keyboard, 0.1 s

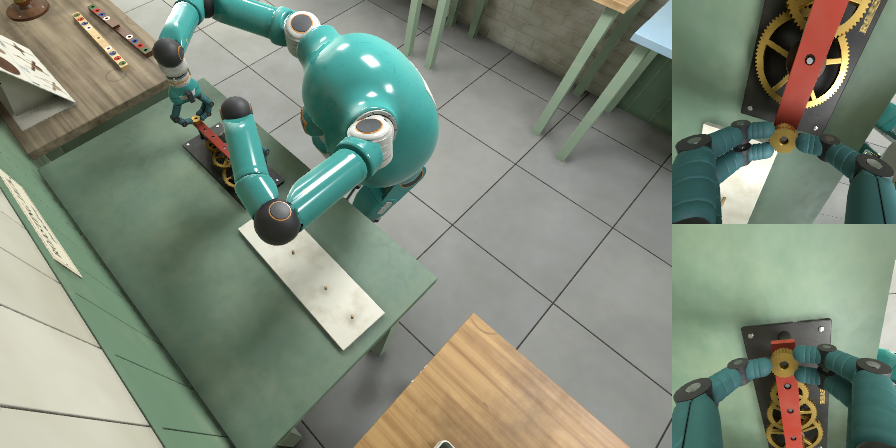R -436 871 886, 0 100 -1, 76 1 65, 20, tips 0 -20 129, 12 16 131, -12 17 131. L -232 871 673, 0 100 0, 52 0 86, 20, tips 0 20 129, 12 -17 131, -12 -17 131. Base. Camera 956, 0 86 51, 100 0 0

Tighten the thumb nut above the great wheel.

R> e12 x15 L> e12 x15
